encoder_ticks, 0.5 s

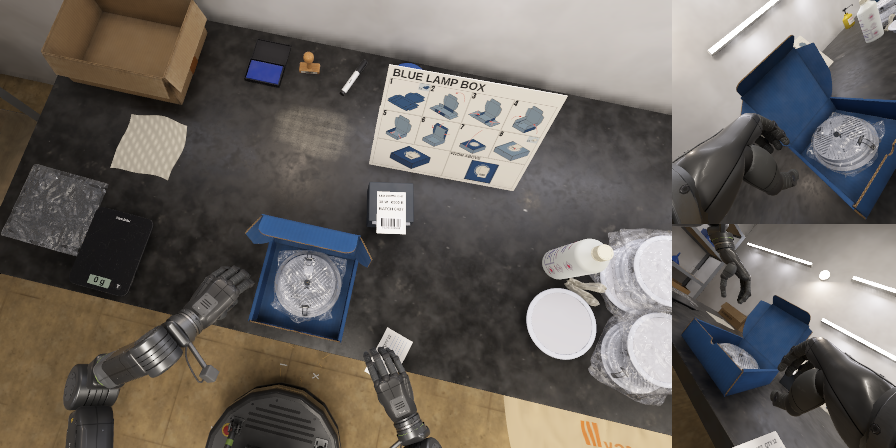R joints 19 74 -25 125 35 -5 35, 490 -215 112, 58 44 -68, 54 41 73, 30, tips 15 24 124, 21 69 125, 4 69 125, -13 69 121, -27 72 109. L joints 65 32 -35 111 45 -81 25, 573 113 182, 29 -15 -95, -86 40 -33, 40, tips 15 -19 124, 21 -74 126, 4 -74 126, -13 -75 121, -28 -77 109. Torso joints 205. Base. Camera 564 -107 1113, 22 5 -97, 23 -97 0
2263,2890,1760,3466,2444,1992,2442,30,15,24,124,21,69,125,4,69,125,-13,69,121,-27,72,109,2785,2415,1650,3315,2556,1130,2336,40,15,-19,124,21,-74,126,4,-74,126,-13,-75,121,-28,-77,109,205,0,0,2048

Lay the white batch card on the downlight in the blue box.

1829,2776,2115,3452,2258,2185,2491,30,15,24,124,21,69,125,4,69,125,-13,69,121,-27,72,109,2814,2414,1664,3279,2536,1128,2349,40,15,-19,124,21,-74,126,4,-74,126,-12,-75,121,-28,-76,109,204,0,0,2048
